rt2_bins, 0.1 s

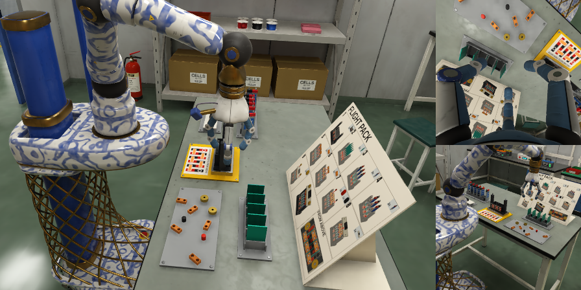R 444 -263 205, 0 1 -100, 2 100 1, 70, tips 0 -50 147, 34 20 147, -35 20 147. Base. Camera 440 -977 658, -3 85 -53, 100 6 4

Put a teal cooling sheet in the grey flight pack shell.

0 142 126 115 128 128 128 165 128 132 128 126 127 128 130 127 128 128 128 128
